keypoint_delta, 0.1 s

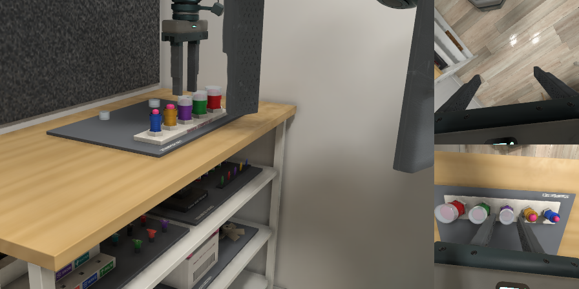R -72 234 1192, 0 100 0, -53 0 -85, 51. L 64 74 298, 0 100 0, 62 0 -79, 128. Base. Camera 341, 1 30 95, 100 -3 0

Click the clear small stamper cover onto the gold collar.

R486481530500500500499500500 L500500500501500500501500500 B500500500
